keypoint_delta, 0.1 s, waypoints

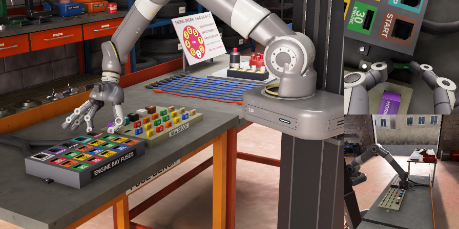R -242 565 1653, -16 90 -40, -94 -2 33, 27, tips 0 -27 176, 30 123 158, 0 23 178, -30 124 158. Base. Camera 563, 0 29 96, 100 2 0

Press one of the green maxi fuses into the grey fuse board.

R500498500486500505514501495t500508497i500493506m500488496r500492506 B500500500
